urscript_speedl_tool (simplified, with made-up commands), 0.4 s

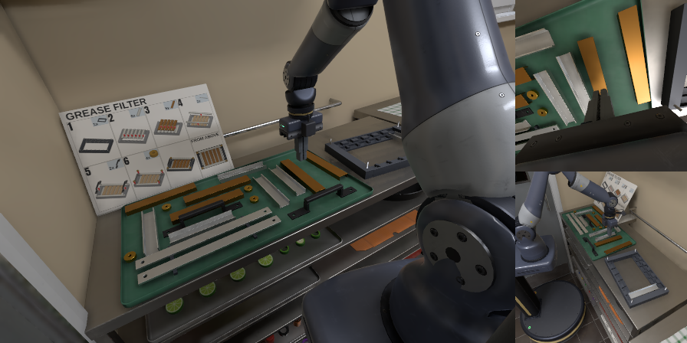R 93 341 621, 1 100 0, 90 -1 43, 2. Base. Camera 417, -5 52 85, 99 10 0

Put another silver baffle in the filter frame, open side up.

speedl(in_tool([0.012, -0.124, 0.033, 0.00, 0.02, -0.03]), a=5)
rq_move(241)
set_base([0.000, 0.000, 0.000])
